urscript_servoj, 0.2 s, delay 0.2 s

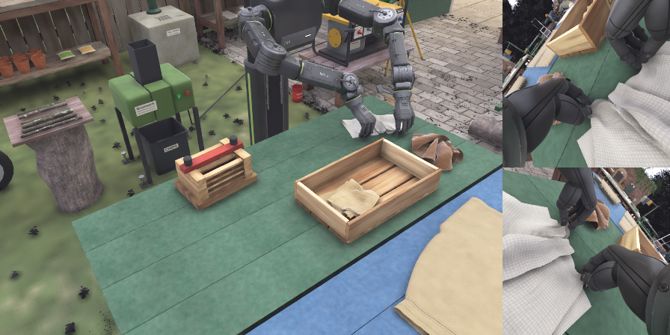R joints 86 28 -110 88 48 -51 75, 604 -87 14, -1 -1 -100, 99 11 -1, 0, tips 13 42 101, 18 47 106, 3 42 104, -11 39 102, -23 40 92. L joints 84 11 -111 53 94 -33 8, 669 17 14, -2 1 -100, -80 59 2, 0, tips 12 -41 101, 19 -49 105, 2 -45 104, -11 -42 102, -23 -43 92. Torso joints 678. Base. Camera 1434 -1149 858, -67 44 -60, 59 81 -6
servoj([1.4951, 0.4876, -1.9283, 1.5285, 0.8424, -0.8942, 1.3050]) # right
rq_move(255) # right
set_thumb([0.013, 0.042, 0.101]) # right
set_index([0.018, 0.047, 0.106]) # right
set_middle([0.003, 0.042, 0.104]) # right
set_ring([-0.011, 0.039, 0.102]) # right
set_little([-0.023, 0.040, 0.092]) # right
servoj([1.4663, 0.1918, -1.9416, 0.9217, 1.6406, -0.5714, 0.1437]) # left
rq_move(255) # left
set_thumb([0.012, -0.041, 0.101]) # left
set_index([0.019, -0.049, 0.105]) # left
set_middle([0.002, -0.045, 0.104]) # left
set_ring([-0.011, -0.042, 0.102]) # left
set_little([-0.023, -0.043, 0.092]) # left
set_torso([0.678])
set_base([0.000, 0.000, 0.0000])

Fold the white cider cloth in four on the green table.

servoj([1.5635, 0.5052, -1.8970, 1.5366, 1.0095, -0.9461, 1.1857]) # right
set_thumb([0.022, 0.081, 0.064]) # right
set_index([0.015, 0.014, 0.085]) # right
set_middle([0.004, 0.029, 0.096]) # right
servoj([1.5884, 0.2625, -2.0009, 1.0891, 1.5582, -0.6545, 0.4123]) # left
set_thumb([0.022, -0.079, 0.065]) # left
set_index([0.016, -0.018, 0.087]) # left
set_middle([0.005, -0.031, 0.096]) # left
set_ring([-0.011, -0.041, 0.102]) # left
set_base([0.000, 0.000, -0.0001])
